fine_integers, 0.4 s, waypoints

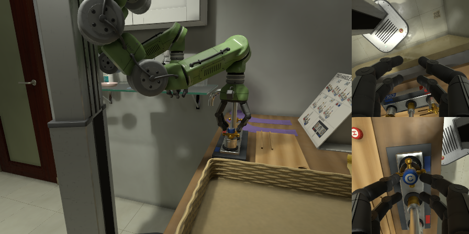R 410 -86 115, -1 0 -100, -89 47 0, 31, tips 18 -24 146, 18 23 146, -18 23 146, -18 -23 146. L 244 170 191, 0 0 -100, 70 71 0, 24, tips 18 20 147, 18 -20 147, -18 -20 147, -18 20 147. Base. Camera 155 -793 345, 8 96 -26, 100 -9 -1
41018,-8643,11504,16220,-26850,-32,3077,1832,-2378,14624,1842,2298,14635,-1842,2299,14640,-1842,-2280,14646,24371,17030,19112,-11963,-29032,-22,2367,1842,1993,14652,1842,-1974,14690,-1842,-1973,14689,-1842,1974,14691,0,0,0

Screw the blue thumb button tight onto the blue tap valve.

39435,-8608,11457,26267,-17152,-81,3087,1832,-2387,14622,1842,2216,14625,-1842,2284,14649,-1842,-2314,14655,24315,17012,19131,-11969,-29045,-43,2468,1842,2033,14711,1842,-2004,14699,-1842,-2004,14699,-1842,2006,14701,-46,-12,-2
